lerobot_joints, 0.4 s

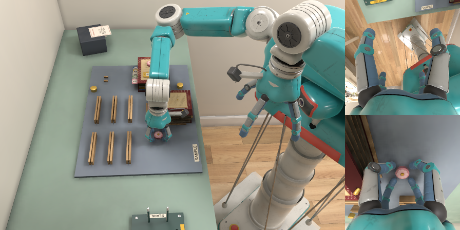R joints 36 71 -49 114 72 -81 39, 380 -367 21, 0 0 -100, 99 14 0, 42, tips 0 -28 123, 28 0 123, 0 28 123, -28 0 123. L joints 117 25 -64 83 -64 102 -1, 352 -36 396, 0 0 -100, 0 -100 0, 126, tips 0 73 123, 73 0 123, 0 -73 123, -73 0 123. Torso joints 446. Base. Camera 797 151 883, -45 -48 -75, -76 65 3
{"right_j1.pos": 35.5, "right_j2.pos": 71.4, "right_j3.pos": -49.4, "right_j4.pos": 113.9, "right_j5.pos": 71.5, "right_j6.pos": -81.1, "right_j7.pos": 39.4, "right_grip.pos": 33, "right_thumb_x.pos": 0.0, "right_thumb_y.pos": -27.7, "right_thumb_z.pos": 123.0, "right_index_x.pos": 27.7, "right_index_y.pos": 0.0, "right_index_z.pos": 123.0, "right_middle_x.pos": 0.0, "right_middle_y.pos": 27.5, "right_middle_z.pos": 123.0, "right_ring_x.pos": -27.8, "right_ring_y.pos": 0.0, "right_ring_z.pos": 123.0, "left_j1.pos": 117.4, "left_j2.pos": 24.8, "left_j3.pos": -64.5, "left_j4.pos": 83.0, "left_j5.pos": -63.7, "left_j6.pos": 102.1, "left_j7.pos": -1.3, "left_grip.pos": 100, "left_thumb_x.pos": 0.0, "left_thumb_y.pos": 72.7, "left_thumb_z.pos": 123.1, "left_index_x.pos": 72.8, "left_index_y.pos": 0.0, "left_index_z.pos": 123.1, "left_middle_x.pos": 0.0, "left_middle_y.pos": -72.8, "left_middle_z.pos": 123.1, "left_ring_x.pos": -72.8, "left_ring_y.pos": 0.0, "left_ring_z.pos": 123.1, "t1.pos": 445.7, "forward.pos": 0.0, "left.pos": 0.0, "turn_left.pos": 0.0}

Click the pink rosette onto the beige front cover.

{"right_j1.pos": 35.6, "right_j2.pos": 71.4, "right_j3.pos": -49.4, "right_j4.pos": 113.9, "right_j5.pos": 71.5, "right_j6.pos": -81.2, "right_j7.pos": 39.4, "right_grip.pos": 25, "right_thumb_x.pos": 0.0, "right_thumb_y.pos": -21.8, "right_thumb_z.pos": 123.0, "right_index_x.pos": 22.7, "right_index_y.pos": 0.0, "right_index_z.pos": 123.1, "right_middle_x.pos": 0.0, "right_middle_y.pos": 22.6, "right_middle_z.pos": 123.0, "right_ring_x.pos": -22.9, "right_ring_y.pos": 0.0, "right_ring_z.pos": 123.1, "left_j1.pos": 117.4, "left_j2.pos": 24.8, "left_j3.pos": -64.5, "left_j4.pos": 82.9, "left_j5.pos": -63.7, "left_j6.pos": 102.1, "left_j7.pos": -1.3, "left_grip.pos": 100, "left_thumb_x.pos": 0.0, "left_thumb_y.pos": 72.7, "left_thumb_z.pos": 123.1, "left_index_x.pos": 72.8, "left_index_y.pos": 0.0, "left_index_z.pos": 123.1, "left_middle_x.pos": 0.0, "left_middle_y.pos": -72.8, "left_middle_z.pos": 123.1, "left_ring_x.pos": -72.8, "left_ring_y.pos": 0.0, "left_ring_z.pos": 123.1, "t1.pos": 445.8, "forward.pos": 0.0, "left.pos": 0.0, "turn_left.pos": 0.0}
